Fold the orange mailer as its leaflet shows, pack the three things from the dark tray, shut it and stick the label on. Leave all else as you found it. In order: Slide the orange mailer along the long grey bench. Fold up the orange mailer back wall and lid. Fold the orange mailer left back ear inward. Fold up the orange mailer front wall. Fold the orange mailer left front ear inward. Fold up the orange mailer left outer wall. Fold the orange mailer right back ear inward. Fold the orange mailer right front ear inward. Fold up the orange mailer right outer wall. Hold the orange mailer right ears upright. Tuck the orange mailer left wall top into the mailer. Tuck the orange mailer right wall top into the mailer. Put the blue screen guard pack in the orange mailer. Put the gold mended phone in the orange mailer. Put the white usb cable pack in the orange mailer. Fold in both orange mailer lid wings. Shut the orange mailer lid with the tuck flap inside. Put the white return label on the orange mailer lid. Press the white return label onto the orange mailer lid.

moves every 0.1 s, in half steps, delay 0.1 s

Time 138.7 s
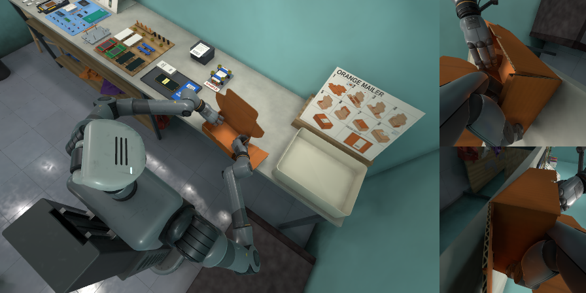C564 R555734371561549562428500570000t514540622i524555624m506555624r487555620e545708238 L515734405537582543426498567021t516469622i525436623m506428624r486432621e396689381

L506508506500500496500t501489498i500506499r500503500
Lt502489497i500507498m500503499r500503500
Lt502488496i500507498m500504499r500503500
L509504500500500500500t502487496i500507498m500504499r500503500
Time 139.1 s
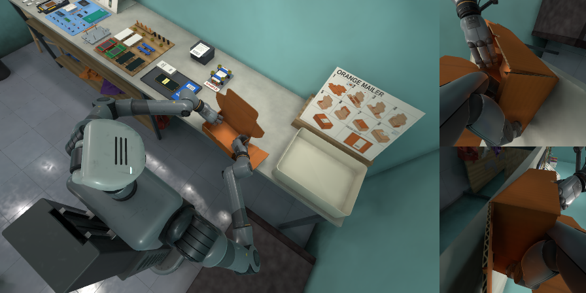C564 R555734371561549562428500570000t514540622i524555624m506555624r487555620e546708238 L514734406539581543426500567012t516465621i525441622m506433623r486436621e395690381

Lt502486496
Lt502485495i500506499m500503500r500502500
Lt503484495i500506499m500503500
Lt503483494i499508498m500503500r500502500
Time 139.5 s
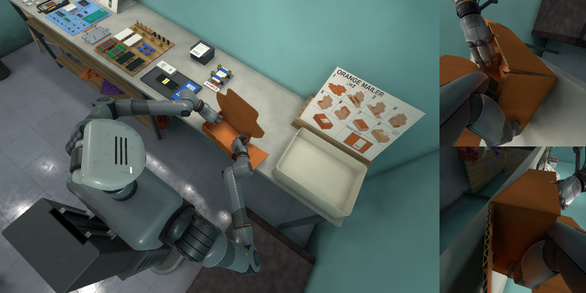C564 R555734371561549562428500570000t514540622i524555624m506555624r487555620e546708238 L514734406539581544426500567008t515463621i524443623m506436623r486439621e395690381

R510532494 Lt503481493i499509497m500503499r500502500
Lt504479492i499511496m500503499r500503500
Lt504478492m500503500
L508504498500500500500t504477491i499513496m500503500r500505498
L510504499505502496500t505476490i499513495r500505498
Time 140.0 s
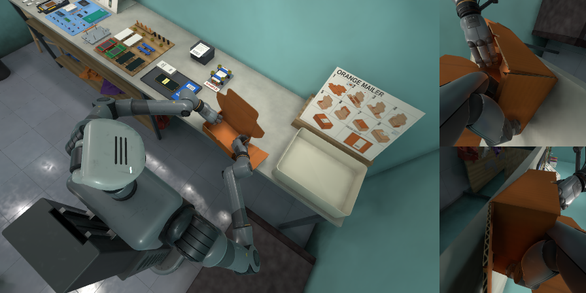C564 R555734371561549562429500570000t514540622i524555624m506555624r487555620e545708238 L514734406539581544426500567005t515463622i524443624m506441623r486440621e395690381

L511506501510504490500t505477490m500502499
L511506504516506484500t504479491i499511495m500501499
R509532496 L511506506519506481500t504481492i499510496r500503499
L509506505521504482500t504482493i499509497
